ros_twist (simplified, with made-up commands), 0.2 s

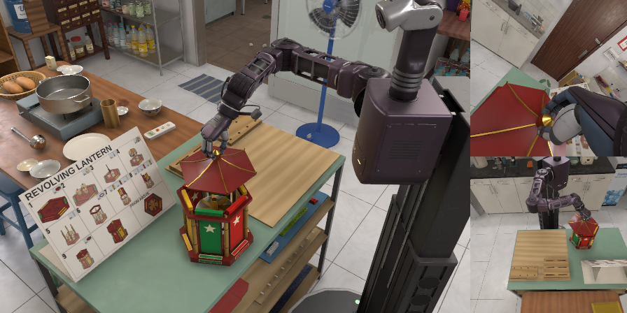R 490 -85 316, 0 0 -100, 78 62 -1, 17, tips 12 24 104, 20 53 105, 5 53 105, -9 36 47, -18 35 43. Base. Camera 405 853 1049, 3 -78 -62, -100 -3 0

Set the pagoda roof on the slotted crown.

twist: {linear: {x: 0.034, y: 0.119, z: -0.058}, angular: {x: 0.00, y: -0.02, z: 0.37}}
gripper: {position: 0.002}
thumb: {thumb_x: 0.000, thumb_y: 0.000, thumb_z: 0.000}
index: {index_x: 0.000, index_y: 0.000, index_z: 0.000}
middle: {middle_x: 0.000, middle_y: 0.000, middle_z: 0.000}
ring: {ring_x: 0.000, ring_y: 0.000, ring_z: 0.000}
little: {little_x: 0.000, little_y: 0.000, little_z: 0.000}
cmd_vel: {linear: {x: 0.000, y: 0.000}, angular: {z: 0.00}}
